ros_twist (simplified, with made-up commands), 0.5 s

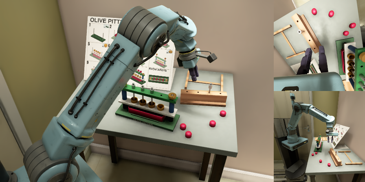R 664 21 157, 13 -31 -94, -92 -40 0, 21. Base. Camera -27 -457 736, 50 60 -62, 75 -66 -3

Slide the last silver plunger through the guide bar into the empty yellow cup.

twist: {linear: {x: 0.129, y: -0.051, z: -0.051}, angular: {x: 0.13, y: 0.06, z: -0.01}}
gripper: {position: 0.024}
cmd_vel: {linear: {x: 0.000, y: 0.000}, angular: {z: 0.000}}
